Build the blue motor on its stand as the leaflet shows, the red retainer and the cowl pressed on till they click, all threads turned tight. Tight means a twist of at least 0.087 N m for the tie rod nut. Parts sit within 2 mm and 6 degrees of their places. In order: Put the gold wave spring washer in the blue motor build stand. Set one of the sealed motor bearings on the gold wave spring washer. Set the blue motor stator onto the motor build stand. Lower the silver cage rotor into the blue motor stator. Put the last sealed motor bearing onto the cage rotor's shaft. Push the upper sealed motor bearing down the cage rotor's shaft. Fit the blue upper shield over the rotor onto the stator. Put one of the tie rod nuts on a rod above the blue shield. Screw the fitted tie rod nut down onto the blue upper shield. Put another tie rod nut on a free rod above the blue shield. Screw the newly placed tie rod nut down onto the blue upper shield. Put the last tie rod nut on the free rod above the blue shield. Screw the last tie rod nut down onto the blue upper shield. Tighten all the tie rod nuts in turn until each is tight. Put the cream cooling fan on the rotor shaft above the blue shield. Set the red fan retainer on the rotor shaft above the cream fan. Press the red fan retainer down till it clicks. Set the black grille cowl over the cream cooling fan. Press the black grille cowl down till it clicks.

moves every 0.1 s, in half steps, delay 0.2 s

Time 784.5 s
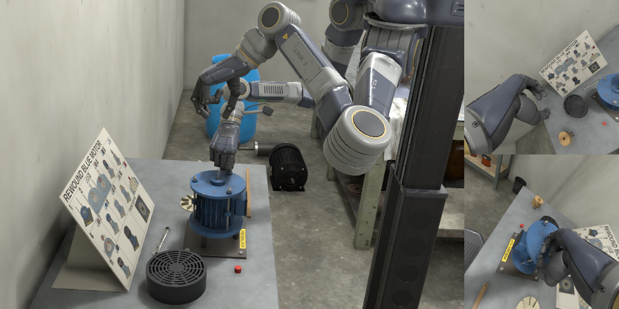C525 R508677593500600500480500402004t516533606i521559609m506544569r490540563l479540556e580637650 L498605524497600499599502488026t515473624i524433625m507433625r490460566l479461559e560589459

Rt500506499i499493498
Rt506510497i495489496
Rt508511496i494488495
Rt508507497i495491495
R503500502i495491494
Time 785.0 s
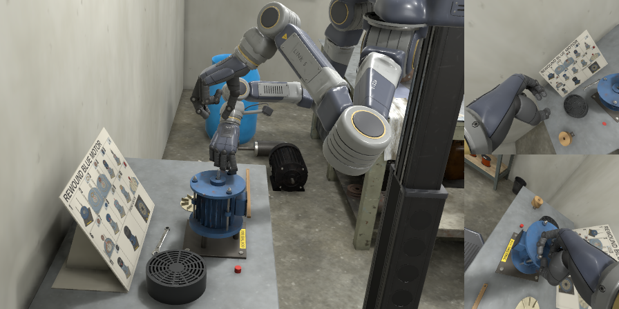C525 R508676593500600500480500402000t510538606i526553609m506544569r490540563l479540556e580637650 L498605524497600499599502488026t515473624i524433625m507433625r490460566l479461559e560589459

Rt509508496
Rt508509495i497491493
Rt508510494i500491494
Rt507510494
hold
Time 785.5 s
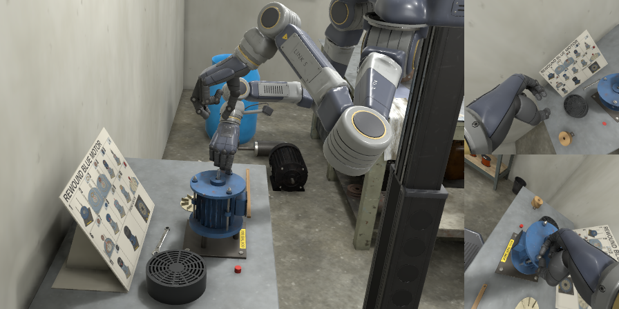C525 R508676593500600500480500402000t514535608i519555610m506544569r490540563l479540556e579637650 L498605523497600499599502488026t515473624i524433625m507433625r490460566l479461559e560589459

Ri501490494
Rt506511494
Rt502499499i501501499
Rt501498498i501504499
Rt501497499
Rt498498500i503503500
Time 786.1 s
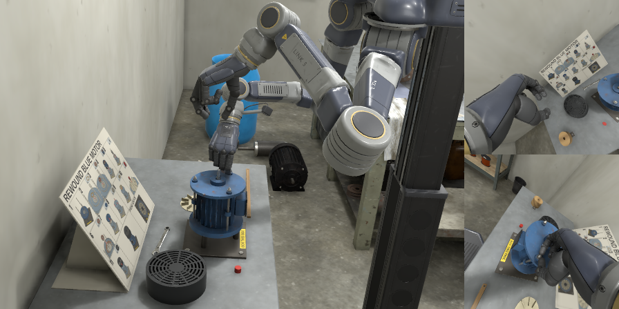C525 R508676593500600500480500402000t515535607i520556609m506544569r490540563l479540556e579637650 L498605523497600499599502488026t515473624i524433625m507433625r490460566l479461559e560589459

Rt495500500i505500500
Rt493501500i507497500
Rt494502500i504496500
Rt498504500i500495499
Rt504508498i495491497
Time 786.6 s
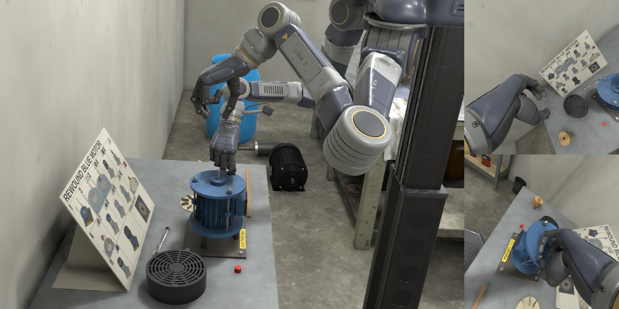C525 R508676593500600500480500402002t510534606i527557609m506544569r490540563l479540556e580637650 L498605524497600499599502488026t515473624i524433625m507433625r490460566l479461559e560589459

Rt508511496i494489494
Rt509508497i495491495
hold
Ri497491495
hold
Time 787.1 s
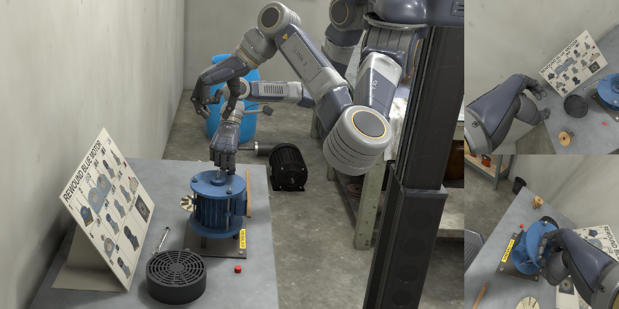C525 R509676593500600500480500402000t511537607i524554610m506544569r490540563l479540556e580637650 L498605523497600499599502488026t515473624i524433625m507433625r490460566l479461559e560589459

hold
hold
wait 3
Rt504510494i498490493
Rt501505497i500494496
Rt498500498i505500498
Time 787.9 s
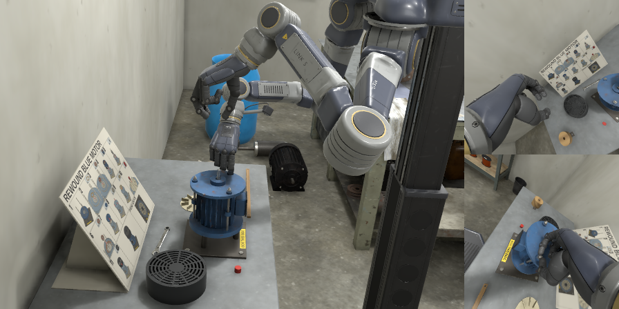C525 R508676593500600500481500402000t512536608i523555610m506544569r490540563l479540556e579637650 L498605523497600499599502488026t515473624i524433625m507433625r490460566l479461559e560589459

Rt496498499i507501499
Rt498497499i502503499
Rt503497500i497504500
Rt507497500i494504500
Rt507498500i493502500
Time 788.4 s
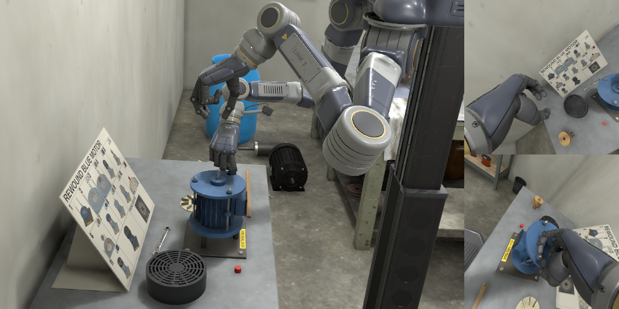C525 R508677593500600500480500402000t510535606i527556609m506544569r490540563l479540556e580637650 L498605524497600499599502488026t515473624i524433625m507433625r490460566l479461559e560589459

Rt499500500i501500500m500500501l500500501
Rt500499500i499502499m500499504r500500502l500499503
Rt501499500i498503499m500499505
Rt503503500i496495499r500500503l500499503
Ri498495500
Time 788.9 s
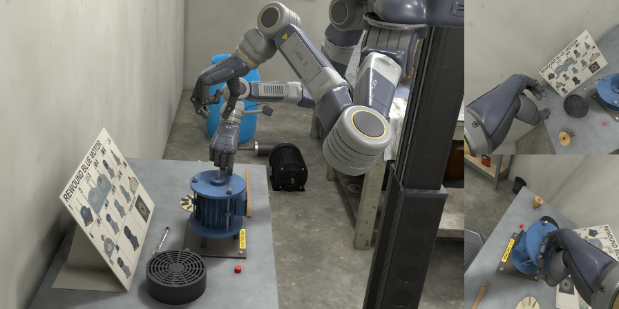C525 R508676593500600500480500402003t514533606i522559609m506544571r490540563l478540557e580637650 L498605524497600499599502488026t515473624i524433625m507433625r490460566l479461559e560589459

Rt501504500i500495500
Rt501503500i501495499
Rt500502500i500499499
Rt500499499i500498498
Rt501509494i502489492m500500498r500500498l501500498
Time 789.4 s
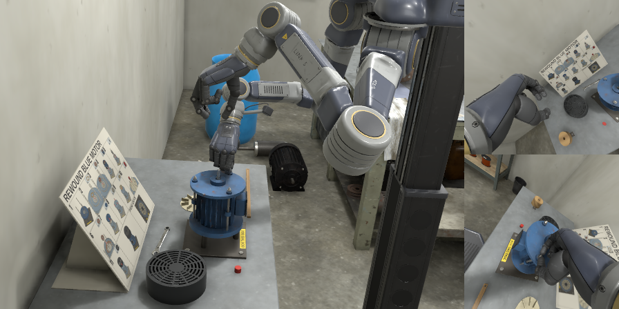C525 R508676593500600500480500402000t517536606i519556608m506543574r490540566l478539560e580637650 L498605524497600499599502488026t515473624i524433625m507433625r490460566l479461559e560589459

Rt503519487i505480485m500500497r500500497
Rt503520487i504481486m500500497l501500497
Rt503520487i502480486m500500497r500500497
Rt504521486i504479485m500500497r500500497l500500497
Rt504522485i505479484m500500497
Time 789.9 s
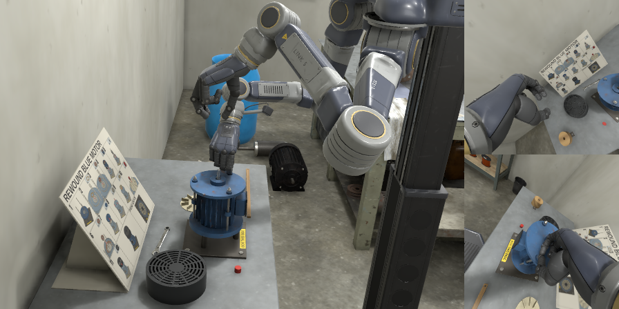C525 R508676593500600500480500402000t517538605i520554607m506543572r491540564l479539558e580637650 L498605524497600499599502488026t515473624i524433625m507433625r490460566l479461559e560589459

Rt504522484i505478483m500500497r500500497l500501498
Rt504523483i505478482m500500497r500500497l500501498
R502500501
Rt505524482i506477481m500500497r499501498l500501498
hold
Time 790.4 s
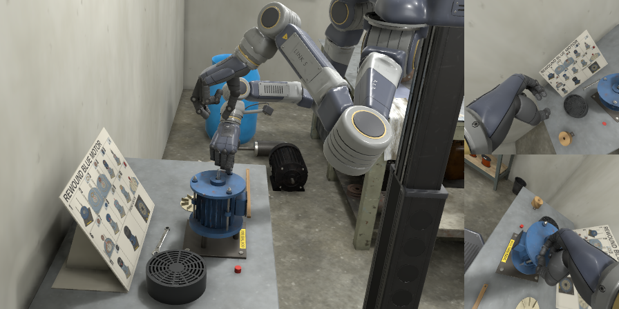C525 R509676593500600500480500402000t517538606i519553608m507543567r491540560l479540554e580637650 L498605523497600499599502488026t515473624i524433625m507433625r490460566l479461559e560589459

Rt505525480i506477479m500501498r499501498l500501498
hold
hold
Rm500501499r500502499
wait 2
R502500501
hold
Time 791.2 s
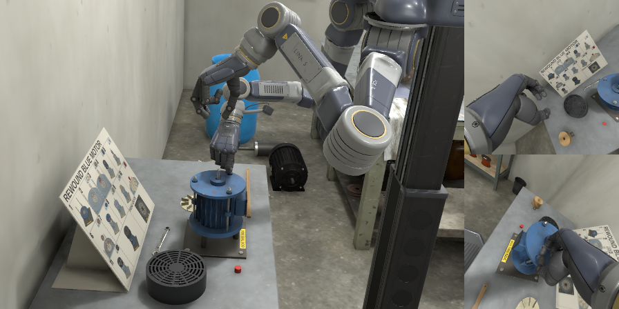C525 R509676593500600500480500402000t517538606i519553608m507545563r490543556l478541551e580637650 L498605524497600499599502488026t515473624i524433625m507433625r490460566l479461559e559589459

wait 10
R502500501500502500500
R502500501500506500500
R502500501499508502500
R502500501499506502500
R502500501500506500500
R502500501500508500500
R502500501500508500500
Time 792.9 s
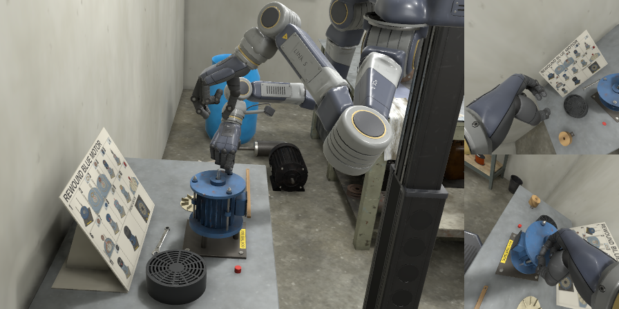C525 R509676593499600499476499403000t516538606i519553608m507545563r490543556l478541551e582638648 L498605524497600499599502488026t515473624i524433625m507433625r490460566l479461559e560589459

R502500501500508500500
R501500503502508501500
R501500503502508501500
R501500503500508500500
R501500503500508500500
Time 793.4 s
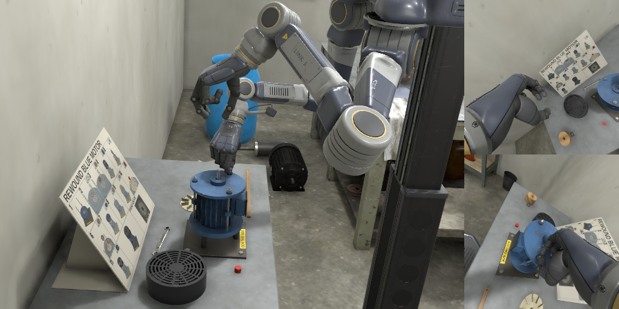C525 R509676593499600500468499405000t516538606i519553608m507545563r490543556l478541551e585639645 L498605524497600499599502488026t515473624i524433625m507433625r490460566l479461559e559589459

R501500503500508500500
R501500503500508500500
R503500502500508500500
R503500502500508500500
R503500502501508498500
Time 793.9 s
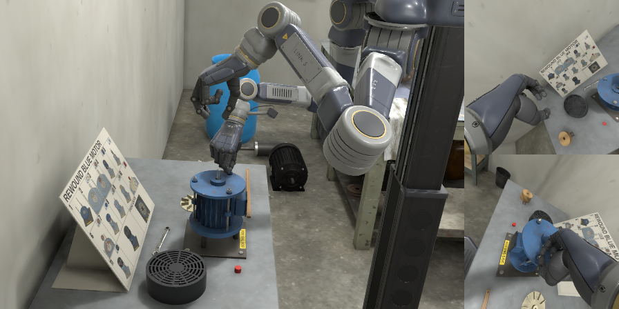C525 R508676593499600500461499408000t516538606i519553608m507545563r490543556l478541551e587639641 L498605523497600499599502488026t515473624i524433625m507433625r490460566l479461559e559589459

R503500502500508500500
R503500502500506500500
R502500504500506500500
R501500503500508500500
R501500503500508500500
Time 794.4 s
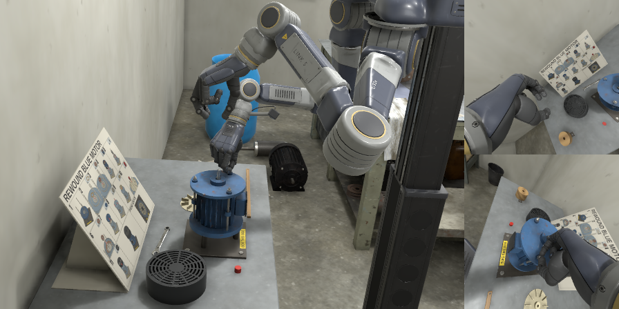C525 R509676593499600500455500411000t516538606i519553608m507545563r490543556l478541551e590640636 L498605523497600499599502488026t515473624i524433625m507433625r490460566l479461559e559589459

R502500504500508500500
R502500504500508500500
R501500503500508500500
R502500504500508500500
R502500504500508500500
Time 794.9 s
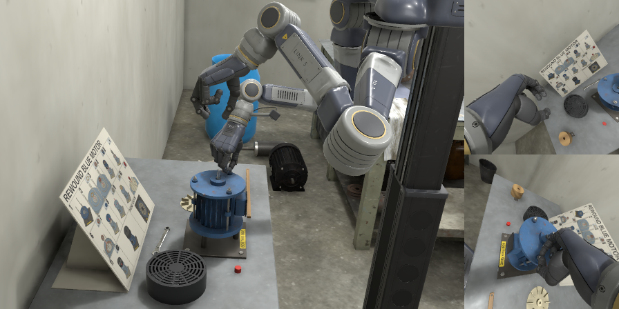C525 R509676593500600500449500414000t516538606i519553608m507545563r490543556l478541551e593640631 L498605523497600499599502488026t515473624i524433625m507433625r490460566l479461559e559589459

R502500504500506500500
hold
hold
Rt506521485i505480484
Rt502509495i502491495
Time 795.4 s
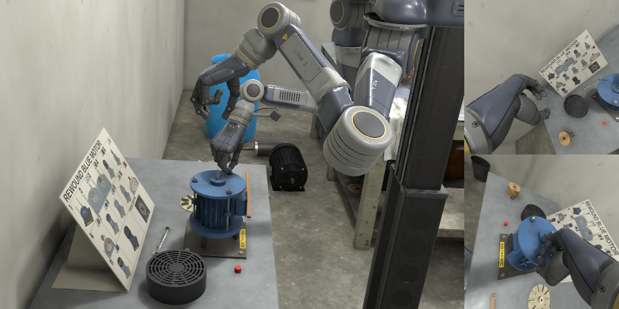C525 R509676593500600500444500417000t515538606i519553608m507545563r490543556l478541551e595640627 L498605523497600499599502488026t515473624i524433625m507433625r490460566l479461559e559589459

Rt500499500i500501500
Rt500498500i500502500
Rt500496500i500504500
R502500501t500495500i499505500
Rt500490501i498513499m500499504r500498503l501498502
Rt501491501m500500506r500498506l500498505
Rm500500506r500498506l501498505
Rm500500506r500500503l500499503
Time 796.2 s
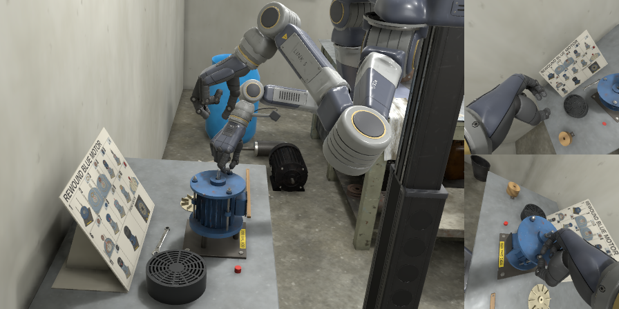C525 R508676593500600500444500417005t515532606i518560608m507545564r490542557l478541551e595640627 L498605524497600499599502488026t515473624i524433625m507433625r490460566l479461559e559589459

Rt501499499m500499505r500500502l500500502
Rr500500502l500500502
Rm500499502
Rr500500502l501500502
Rr500500502
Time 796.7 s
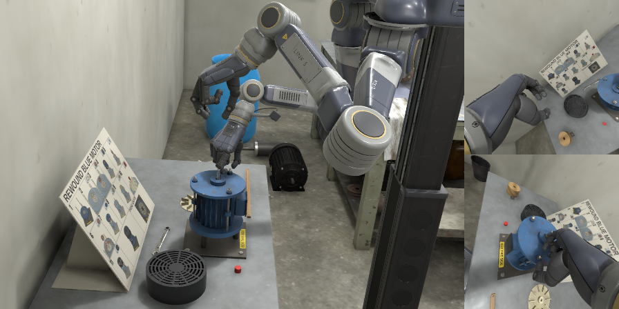C525 R508676593500600500444500417015t517526606i517568607m507544573r490540563l478539557e595640627 L498605523497600499599502488026t515473624i524433625m507433625r490460566l479461559e560589459

Rr500500502
Rl500500501
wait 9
R503500502500486500500
R503500502500474500500
R502500504500468500500
R503500502500468500500
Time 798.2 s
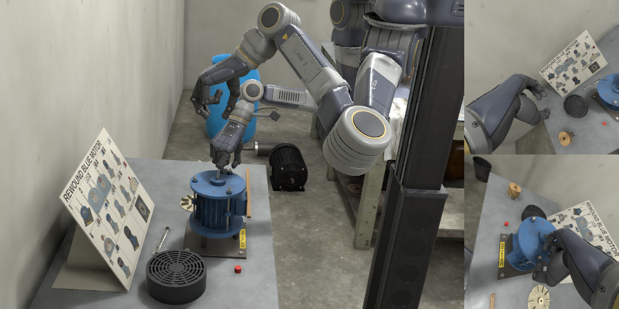C525 R508676593500600500445500416015t517526606i517568607m507543574r490540566l478539560e593640630 L498605523497600499599502488026t515473624i524433625m507433625r490460566l479461559e559589459

R503500499500468500500
R503498499499468502500
R503498499499468502500
R504500500498468499500
R503500502500468500500
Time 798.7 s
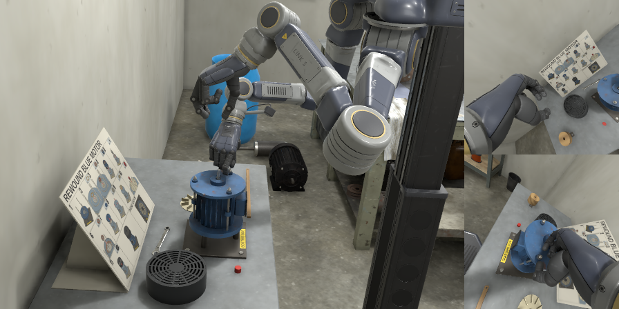C525 R508676593499600500476500403015t517526606i517568607m507543574r490540566l478539560e582638648 L498605524497600499599502488026t515473624i524433625m507433625r490460566l479461559e560589459

R502498501500468500500
R502498501500468500500
R502498501500472500500
R503498499500482500500
hold
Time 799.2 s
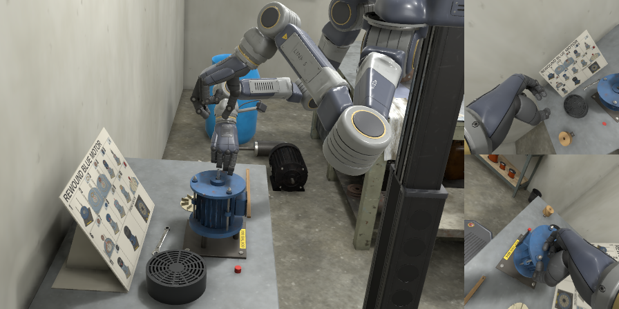C525 R509676593499600500507500400015t517526606i517568607m507543574r490540566l478539560e570633655 L498605524497600499599502488026t515473624i524433625m507433625r490460566l479461559e560589459

R503500502
hold
hold
hold
Rt500504501i500496501
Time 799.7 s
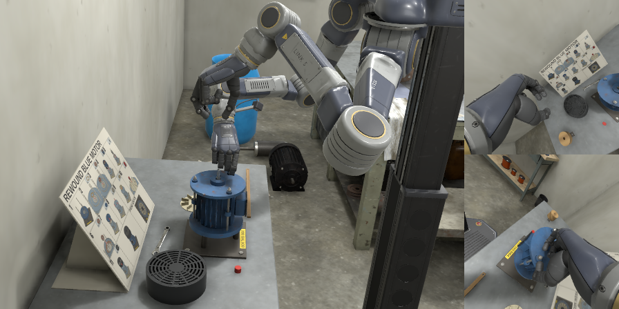C525 R509676592500600500515500401015t517526606i517568607m507543574r490540566l478539560e567632656 L498605524497600499599502488026t515473624i524433625m507433625r490460566l479461559e560589459

hold
Rt500504500i500495500
Rt501503500i501495500
Ri501495500
Rt500502500i501495500
Rt500502500i501495500
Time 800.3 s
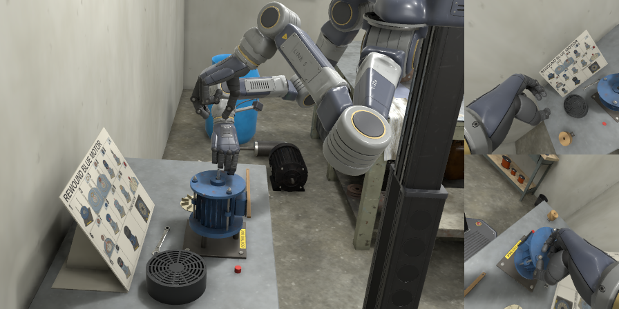C525 R509676593500600500515500401009t517530607i518564608m507543574r490540566l478539560e567632656 L498605524497600499599502488026t515473624i524433625m507433625r490460566l479461559e560589459

Rt499503500i500495500
Rt500503500i500495500
Rt500504500i500495500
Rt500504500i501496500
Ri500499500
